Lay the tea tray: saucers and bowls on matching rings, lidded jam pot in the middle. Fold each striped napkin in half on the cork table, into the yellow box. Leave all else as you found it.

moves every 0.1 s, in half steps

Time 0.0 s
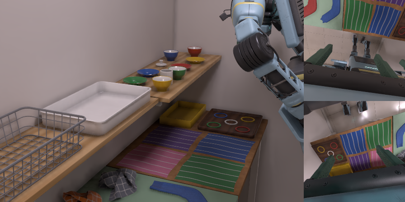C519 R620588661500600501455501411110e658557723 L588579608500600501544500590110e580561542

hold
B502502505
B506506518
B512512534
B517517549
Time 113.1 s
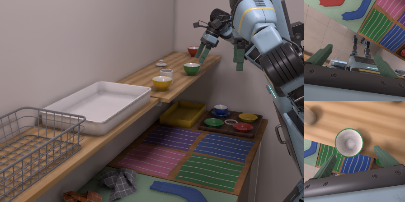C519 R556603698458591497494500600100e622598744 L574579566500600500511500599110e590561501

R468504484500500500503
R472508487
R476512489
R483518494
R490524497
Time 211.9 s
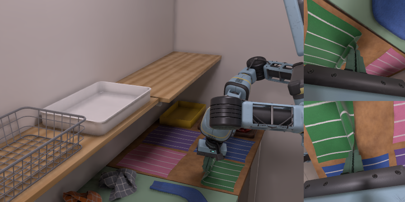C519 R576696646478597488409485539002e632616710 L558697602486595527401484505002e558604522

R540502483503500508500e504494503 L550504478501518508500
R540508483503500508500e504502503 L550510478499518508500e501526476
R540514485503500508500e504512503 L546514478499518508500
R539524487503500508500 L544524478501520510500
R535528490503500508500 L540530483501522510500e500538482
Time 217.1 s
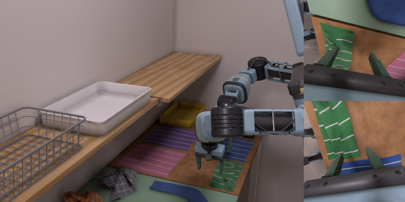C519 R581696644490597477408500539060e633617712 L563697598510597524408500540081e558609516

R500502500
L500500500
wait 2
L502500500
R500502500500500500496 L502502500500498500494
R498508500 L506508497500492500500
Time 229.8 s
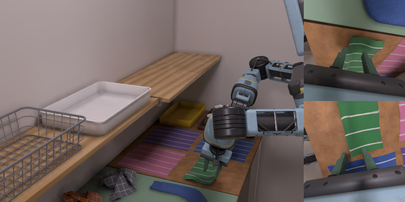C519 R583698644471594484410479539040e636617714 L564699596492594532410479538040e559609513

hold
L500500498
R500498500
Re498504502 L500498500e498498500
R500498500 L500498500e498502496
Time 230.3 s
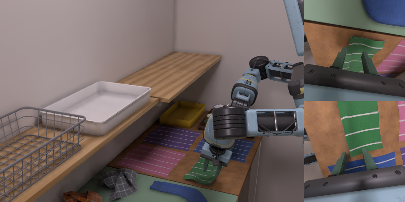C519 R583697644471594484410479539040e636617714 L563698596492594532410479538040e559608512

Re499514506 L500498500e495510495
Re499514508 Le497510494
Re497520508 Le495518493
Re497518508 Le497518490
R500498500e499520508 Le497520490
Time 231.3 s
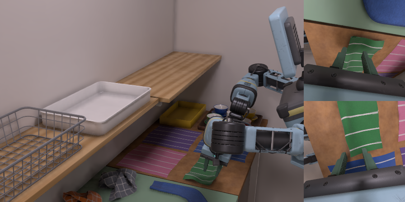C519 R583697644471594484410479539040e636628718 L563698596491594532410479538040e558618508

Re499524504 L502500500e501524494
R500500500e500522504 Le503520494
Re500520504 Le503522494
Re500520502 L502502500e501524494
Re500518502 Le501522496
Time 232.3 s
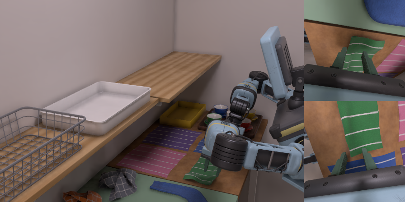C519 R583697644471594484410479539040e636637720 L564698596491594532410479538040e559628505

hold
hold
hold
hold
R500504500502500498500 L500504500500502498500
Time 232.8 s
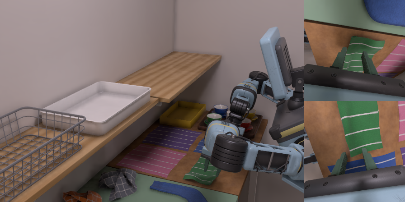C519 R583697644471594484410479539040e636637720 L564698596492594532410479538040e559629504

R500506498503500494500 L500506500499502494500
R501514496508500485500 L502512502499500488500
R503522496513502476500 L504520501500500482500
R505528493515502472500 L504526501501502478500
R505528491515502472500 L504526501501502478500
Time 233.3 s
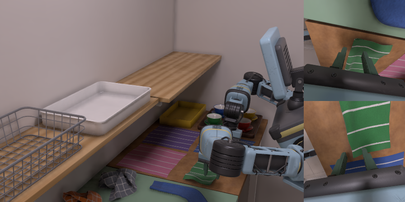C519 R584703643489599494408493539040e628637714 L564703596506595532408493539040e558633504

R503528494513502476500 L504526503500502482500
R503528496510502483500 L502526504499500488500
R502526498505502491500 L502524502499500494500
R500522500502500498500 L500520500
R500516500 L500516498
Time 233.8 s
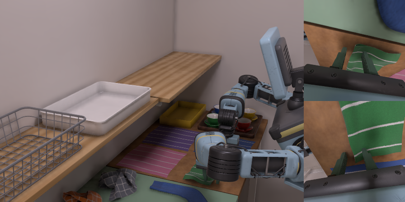C519 R585709642500600500408500539040e621639708 L565709597514594531408500540040e556638506

R500510500 L500512500
R500506500 L500506500
L500504500500500498500
hold
hold
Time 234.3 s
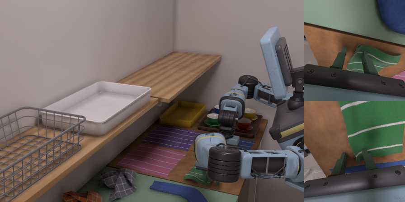C519 R585710642500600500408500539040e621640708 L565710597514594531408500540040e556639506

R498506500500500498496 L500506500500500500496
R496506500 L498506500
R496506500500500498495 L498506500500500498495
R494506503498500500500 L498506500
R496506502498500500496 L498506500498500500496
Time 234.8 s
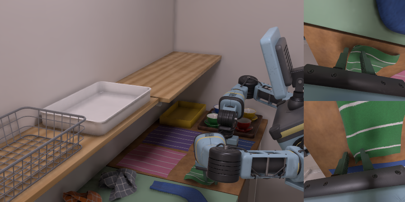C519 R584710643500600500408500539027e620640708 L564710597514594532408500540027e556639505

R494506503498500500494
R494506503500500498495 L498506500500500498495
R494506503500500498493 L496506502500500498500
R494506503 L496506502500500500495
R496506502498500500495
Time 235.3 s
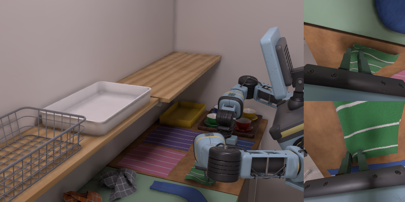C519 R583710643500600501408500539017e620640708 L564710597514594532408500540018e556639506

R494506503 L494506501500500500494
R494506503500500498497
R492506503 L492506501498500500496
R492506503500500500497
R492506503 L492508501500500500497
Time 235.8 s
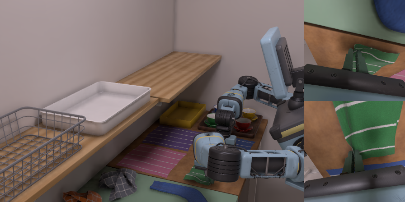C519 R582710643500600500408500539004e620640708 L564709598514594532409500540005e556639506

R492506503500500500497 L492508501
R492506503 L496510499498500498497
hold
hold
R496504502 L498504498498498502504
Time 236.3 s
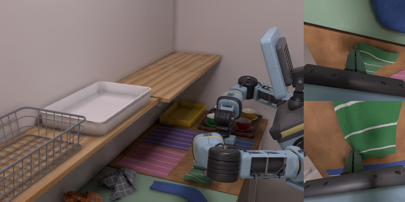C519 R581710644501600500408501539002e620641707 L563710598514594531408501540002e556639506

R496500502500500502504 L498500498
R494488503 L496488500e502484502
R494472503500500504500e506478501 L496474502502500502500
R491462507503500512500e510470503 L491462507505502511500
R485460510508500519500e513466504 L483460512508500519500
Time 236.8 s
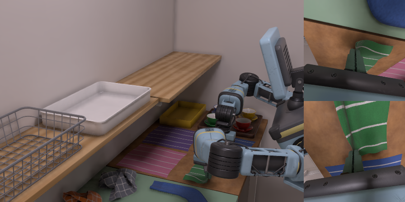C519 R579704645494600503408494539002e621636708 L561704599508594534409494540002e557635506

R480462515511500523500 L478462515509500525500
R474458515511500527500 L474460519512500529500
R474462515512500529500 L474462519514500529500
R474460515512500531500 L474460519514500531500
R474460515512500531500 L472462520512500531500
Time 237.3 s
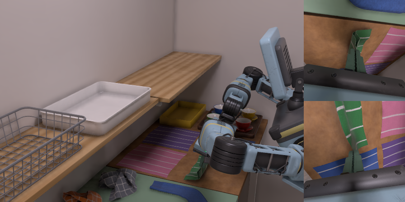C519 R572692649468594513414465537002e624629708 L554693604484588544414465538002e558630504

R472462518514500529500 L472464522512500529500
R469466524511500527500 L471466524511498527500
R461466529511498527500e517482506 L469468528511498527500e498488512
R454470536509498525500e517488510 L466470535511500527500e496488519
R451472540509498525500e518494514 L465472539511500525500
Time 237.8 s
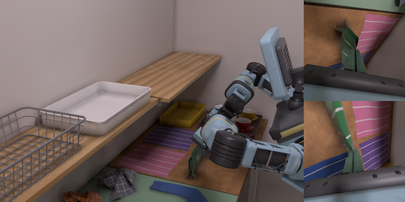C519 R562683657446581522425442531002e628624710 L546684612463576553426441532002e558627507

R449476545509496525500 L463474539511500523500
R447476545509496525500 L463474539511500523500
R447474545509498523500 L465474539509500523500
R449474543509496523500 L465474539509500523500
R449474543509496523500 L463474539511500523500
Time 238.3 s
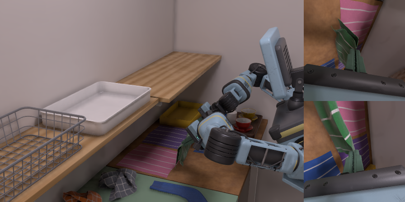C519 R549677668430567526438426524002e632626714 L537678622450563559439426527002e556628515

R449476543509498525500e511506511 L463474539511500523500e492504529
R453476540509498523500 L466476536509500523500
R460478535506496519500 L471478530508500519500
R473488524503498512500 L482486520505500511500
R487494510503500506500 L491494509503500506500
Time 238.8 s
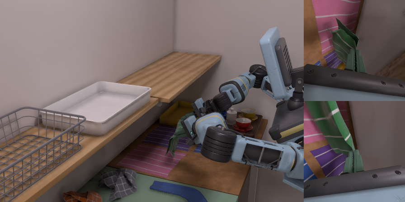C519 R538671678419551529451414517002e635628717 L529672631440549564453414521002e554630521

hold
R500500500
hold
hold
L500500500
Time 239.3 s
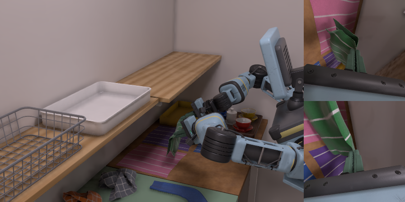C519 R537671678419550529452414516002e634628716 L528672631440548564454414520002e554630521

hold
hold
hold
hold
hold
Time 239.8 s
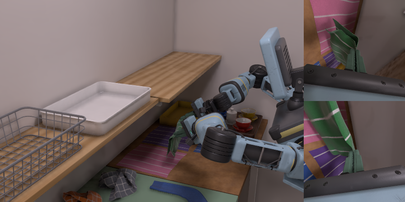C519 R537671678419551529452414516002e634628716 L528672631440548564454414520002e554630521

hold
hold
hold
hold
hold
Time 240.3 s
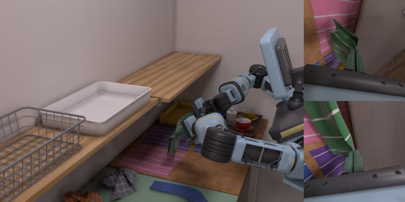C519 R537671678419551529452414516002e634628716 L528672631440548564454414520002e554630521

hold
hold
hold
hold
hold
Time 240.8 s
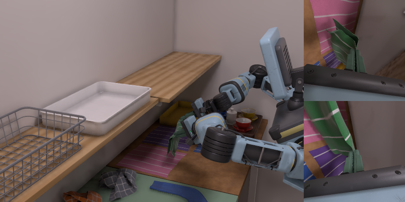C519 R537671678419551529452414516002e634628716 L528672631440548564454414520002e554630521

hold
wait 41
Le496516500
Le491538493
Le489550495
L500502498e492550497
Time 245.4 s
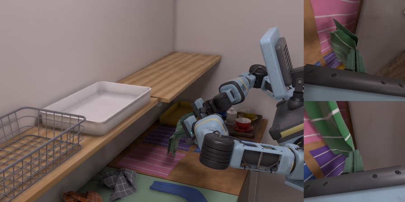C519 R538671678419551529452414516002e634628716 L529672631440548564454414521002e552637520

Le494550497
Le494550501
hold
hold
hold
hold
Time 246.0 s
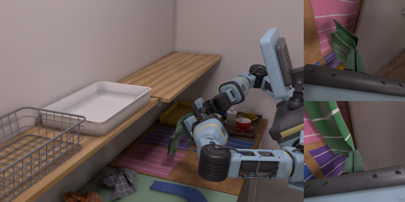C519 R537671678419551529452414516002e634628716 L529672631439547564454414520002e551645520

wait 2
B502498496
B508492485
L498502502 B514484471
B520476459
R499502506 B525470450
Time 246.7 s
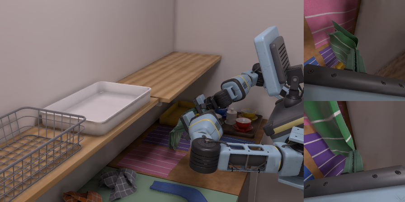C519 R541671692421550534453414519002e642628727 L529672645443547568455414523002e544645538

B527468445
B527468444
B525470448
B521474455
B516481465
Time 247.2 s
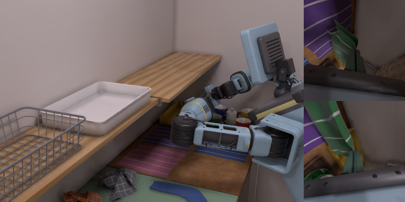C519 R562671743430551550459414529002e666628752 L540672700459548578461414532002e532645586

B510489479
hold
L499498494
hold
hold
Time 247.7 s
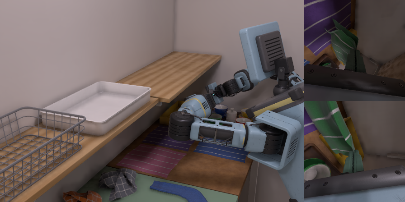C519 R566670749432550553460414530002e670628756 L543672707462547580463413533002e530645594

hold
hold
hold
hold
hold
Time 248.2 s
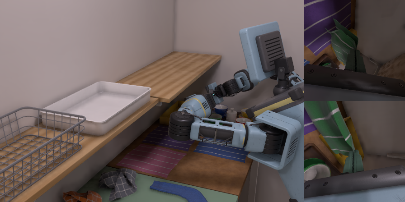C519 R566671749432550553460414530002e670628756 L543672707462547580463414534002e530645595

hold
hold
hold
hold
hold
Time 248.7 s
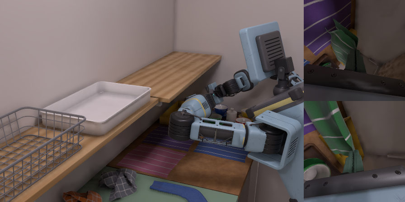C519 R566671750432551553460414530002e670628756 L543672707462547580463414534002e530645595

hold
hold
hold
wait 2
R498498500 L500498500
R496496502502500502500 L498494500502500502500
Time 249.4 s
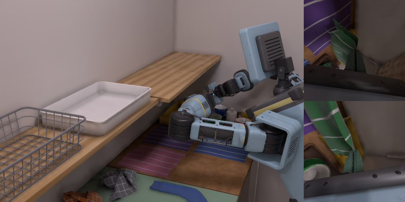C519 R566670750432550553460414530002e670628756 L543672707462547580463413533002e530645595

R489486505505500507500 L495486505505500505500
R481480510505498509500 L491480509507500509500
R473484524505498509500 L483482522507500509500
R469490538505498507500 L476488535507500507500
R464496549505498507500 L472496546505500505500
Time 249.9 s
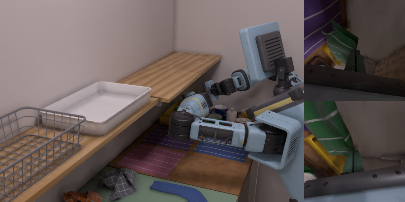C519 R559667756428543554466410525002e669630756 L539668713459540582469409528002e531646597

R464498553503498506500e492512501 L470498550505500505500
R465500555503496506500e492506499 L470500552504500503500
R467500555505496505500 L470500552504498503500
R467502555505498505500 L472500552505498505500
R469500556503498506500 L474500554e513498543
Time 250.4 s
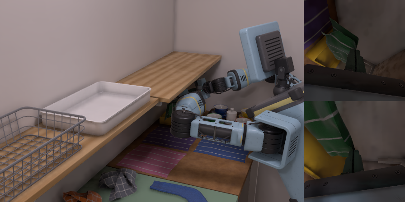C519 R550667772424537554470407522002e666633756 L531668728457535583472407524002e533648607

R479500557 L483500555502500504500
R491500560502500502500 L493500557
R500502563502500502500 L504504560502500502500
R504500566 L508500563
R506500566500500502500 L510500563
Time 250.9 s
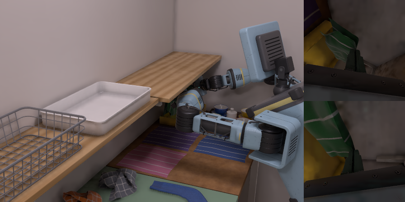C519 R548667789424536554471407520002e666636757 L530668745456533584474406523002e539649622

R506500564 L510500563
R506500564500502502500e500502500 L508502562
R506500564e496500499 L510502561
R506500560e496498497 L509502557
R507500554 L508500551
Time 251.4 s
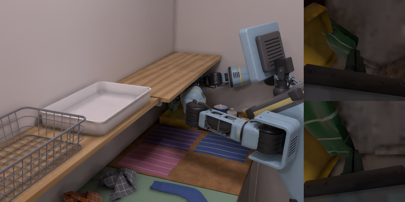C519 R550668806424535554472406520002e666637757 L532668762456533584474406523002e550650638

R504498534502500502500 L504500532
R500496516 L502498514
L500500504
hold
hold
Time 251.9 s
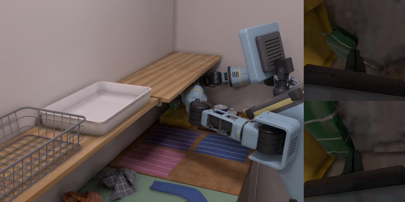C519 R550667809423534555472406520002e665637756 L533668765456532584474406523002e554650642

hold
hold
hold
hold
hold
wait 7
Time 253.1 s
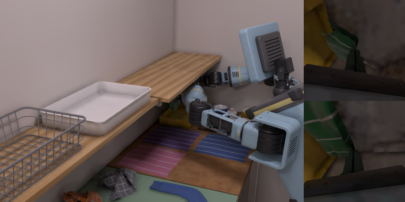C519 R551667809423534555472406520002e665637756 L533668765456532584474406523002e554650642

R500502500500500498500 L498502500
R500506502498500496500 L498506502500502498500
R497516504495500495500 L497518504495502495500e507496505
R495528507493500491500 L495528505491500491500
R491536507490500487500 L491534507491500489500
